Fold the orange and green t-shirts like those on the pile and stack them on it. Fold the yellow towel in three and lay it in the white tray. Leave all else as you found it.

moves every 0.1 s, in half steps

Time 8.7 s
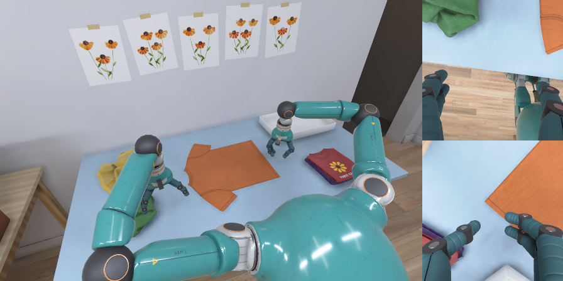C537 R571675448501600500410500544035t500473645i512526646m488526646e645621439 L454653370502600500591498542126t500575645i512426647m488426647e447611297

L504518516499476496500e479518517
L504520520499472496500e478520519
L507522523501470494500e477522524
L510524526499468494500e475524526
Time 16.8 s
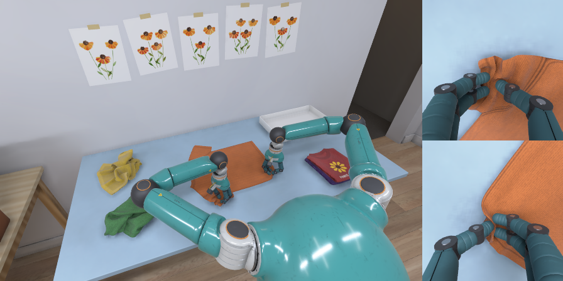C537 R567707451500600500411500546000t500493641i512507643m488508644e640635444 L501706413500600501424500564007t500512644i512488645m488488646e439642370

R497506503t500522486i500482491m500482491 L495506503t500477488i500517493m500518492
R497506503t500523486i500482491m500482491 L495504503t500474483i500521489m500522489
R497506503 L497504503
Ri500482491m500482491 Lt500477485i500518491m500521490
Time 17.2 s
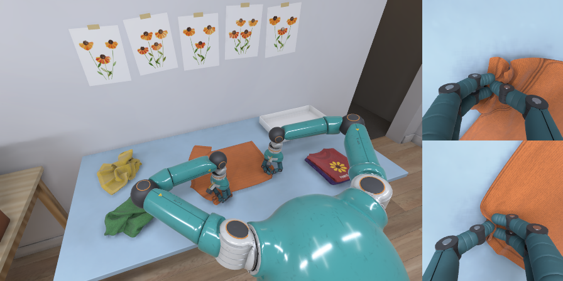C537 R566707451500600500411500546000t500494641i512507643m488506643e639635445 L500707413500600501424500564000t500504641i512496643m488493644e439643370

L498506500
hold
hold
R500508500t500523486i500482491 Lm500521489
hold
hold
Rm500482491
R500506500i500481491 L498504500
hold
hold
Rt500523485m500481490
Ri500481490
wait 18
R500502500500504498500 L498498502498504502500
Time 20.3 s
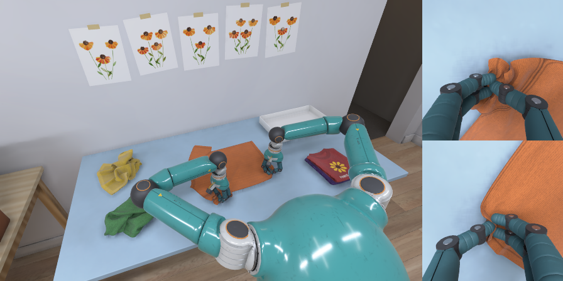C537 R566707451500600500411500546000t500495641i512506644m488506644e639635445 L500706413500600500424500565000t500504641i512497643m488493644e439643370

R500498502500510498500 L498488502498508502500
R500492502498518500500 L497476505500512500500i500516491
R499484504498522500500 L496468509500516500500
R499482504500524500500 L496466511500518502500
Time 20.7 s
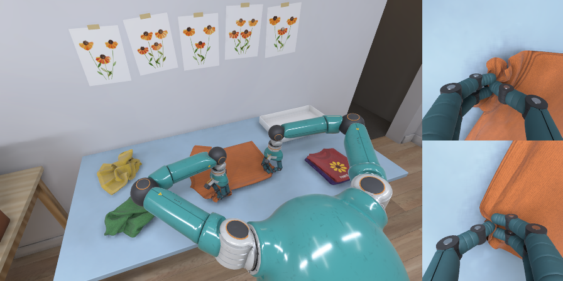C537 R566705452500600499419501558000t500495641i512506644m488506644e639634445 L499701415500600500431500572000t500504641i512497643m488493644e439641370

R497484505500524500500 L497468515500516502500
R497484507500522500500 L496470517500516500500
R498484509500522500500 L494470520500518500500
R498486511500522500500 L491472525500518500500
